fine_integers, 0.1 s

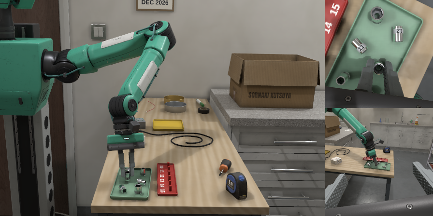R 585 -16 1145, -12 99 -7, 97 13 22, 110. L 509 522 884, 32 9 -94, 24 -97 -1, 17. Camera 1561 598 1379, -97 3 -26, 2 100 2
58488,-1609,114515,-10421,-14739,-12479,11000,50925,52203,88386,-30261,-3718,-5206,1688

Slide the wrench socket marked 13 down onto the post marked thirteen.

58445,-1627,114541,-10404,-14741,-12497,11000,50692,53458,91448,-30210,-3983,-5178,0
